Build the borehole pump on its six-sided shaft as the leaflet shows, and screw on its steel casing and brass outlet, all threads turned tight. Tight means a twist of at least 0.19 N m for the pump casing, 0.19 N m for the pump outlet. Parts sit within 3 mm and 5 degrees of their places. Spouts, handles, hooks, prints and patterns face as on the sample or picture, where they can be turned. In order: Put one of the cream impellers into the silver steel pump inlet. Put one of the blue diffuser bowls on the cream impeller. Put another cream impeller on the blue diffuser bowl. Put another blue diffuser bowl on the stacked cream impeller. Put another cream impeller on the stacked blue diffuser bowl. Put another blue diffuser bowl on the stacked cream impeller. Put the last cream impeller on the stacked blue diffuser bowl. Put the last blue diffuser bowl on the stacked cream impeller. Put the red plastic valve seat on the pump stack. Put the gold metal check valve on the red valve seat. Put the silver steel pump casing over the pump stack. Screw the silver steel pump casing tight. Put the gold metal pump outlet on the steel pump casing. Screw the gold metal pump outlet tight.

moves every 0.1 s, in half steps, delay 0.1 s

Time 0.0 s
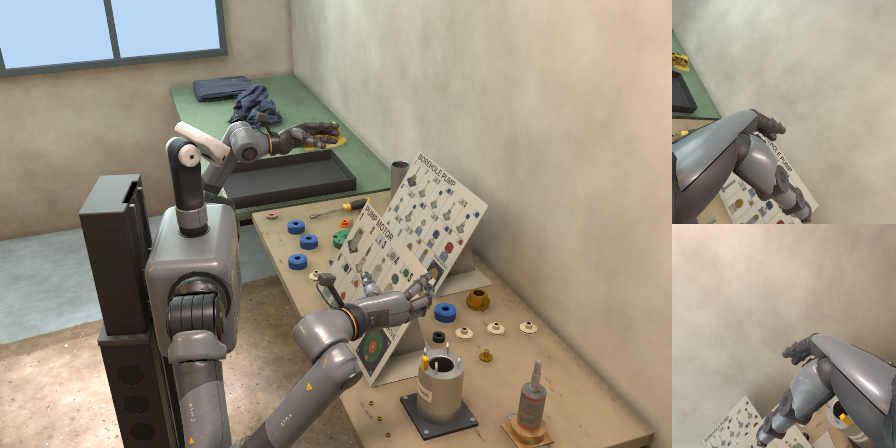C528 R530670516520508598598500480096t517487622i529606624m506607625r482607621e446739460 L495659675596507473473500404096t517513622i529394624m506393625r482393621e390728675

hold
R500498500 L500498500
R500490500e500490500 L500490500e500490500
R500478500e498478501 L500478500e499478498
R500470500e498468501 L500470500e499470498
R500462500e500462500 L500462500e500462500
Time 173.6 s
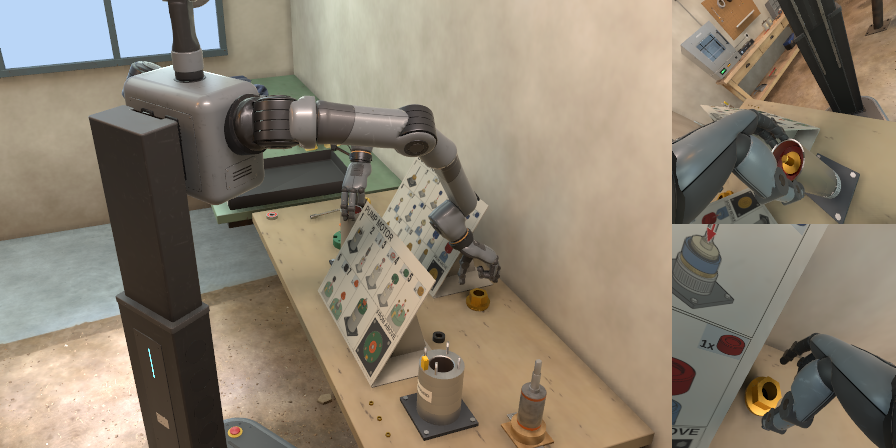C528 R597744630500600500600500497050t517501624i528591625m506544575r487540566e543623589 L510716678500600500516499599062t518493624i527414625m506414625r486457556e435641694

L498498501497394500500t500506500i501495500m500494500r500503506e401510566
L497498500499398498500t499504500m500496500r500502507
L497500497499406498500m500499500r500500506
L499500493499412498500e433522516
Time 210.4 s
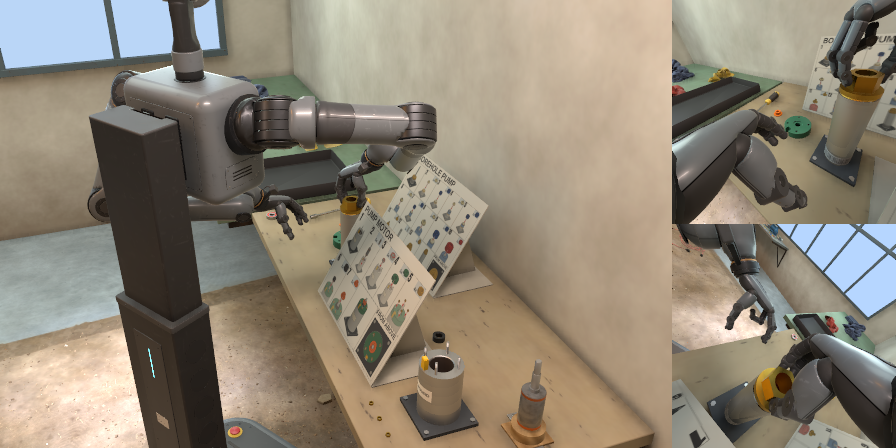C528 R511707679499600500425500566037t515519623i526573624m506573625r486543556e544621589 L470731679549586485470500405079t517501623i528406625m506406625r487460567e354683631

Rt501505500i500497500m500498500
Rt500499500i500501500m500501500
R495502494499494498500t500499500i500501500m500501500
R496502495499486498500t500499500i500502500m500502500
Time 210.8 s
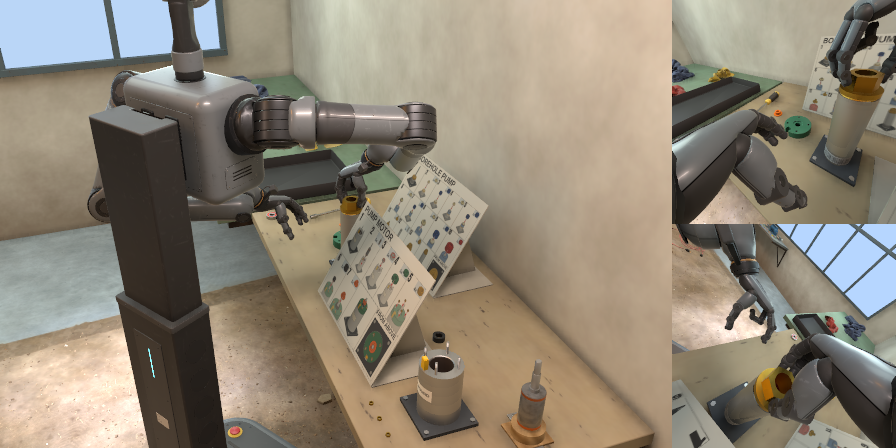C528 R511707679499600500424500565041t515517624i526575625m506574625r486543556e544621589 L470731679549586485470500405079t517501623i528406625m506406625r487460567e354683631

R496502495502470499500t500498500i500502500m500502500
R496502495502450499500t500495500i501505500m500506500r500499502
R497502497500428500500t501492500i501507500m500509500r500499505
R497500500500412500500t501495500m500508499r500498506
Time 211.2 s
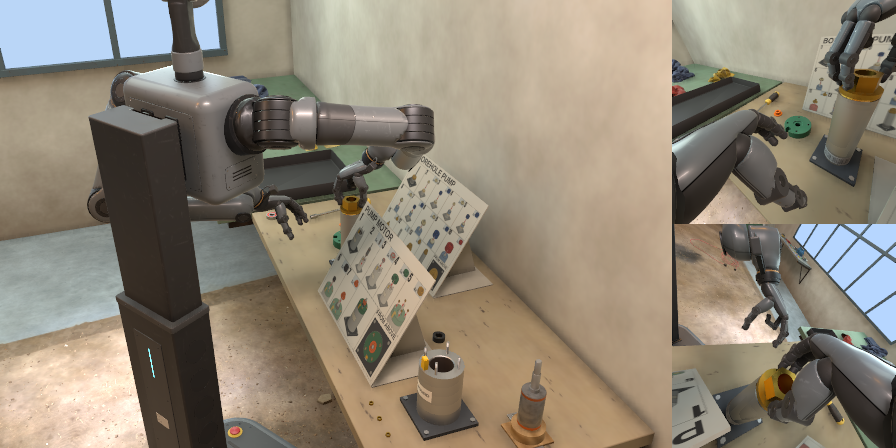C528 R510707678500600500406500534052t515512624i527580625m506581625r487542559e542624595 L470730678549586485470500405079t517501623i528406625m506406625r487460567e355683631

R498500501500404500500m500503500r500498506
R500500503500402500500t501500500r500499505
R498498501499400498500i500501500
R498498501499400498500m500499500r500500502
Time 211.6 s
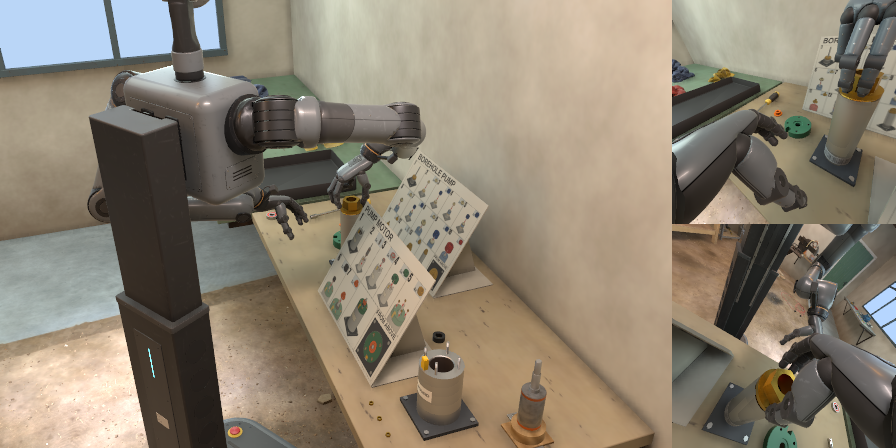C528 R510708679499600500404499471057t516510624i527583625m506584625r487540565e537627608 L470731679549586485470500405079t517501623i528406625m506406625r487460567e355683631

R500498500499402498500
R500498500499402498500
R501498502500402500500
R501500502500406500500e466468546
